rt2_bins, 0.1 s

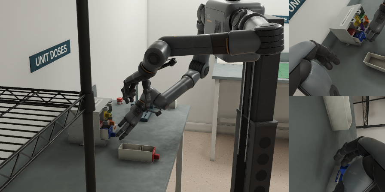R 534 -49 45, 60 -26 -76, 41 91 1, 71, tips 17 3 124, 28 90 125, 6 90 125, -13 41 67. L 522 290 311, 1 1 -100, -58 81 1, 72, tips 17 -2 124, 28 -91 125, 6 -91 124, -13 -40 66. Base. Camera 764 1594 771, -19 -93 -31, -98 20 0

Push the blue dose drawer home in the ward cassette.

0 129 128 128 127 126 128 66 128 128 128 128 128 128 128 128 128 128 128 128 128 128 128 128 128 128 63 128 128 128 128 128 128 128 128 128 128 128 128 128 128 128
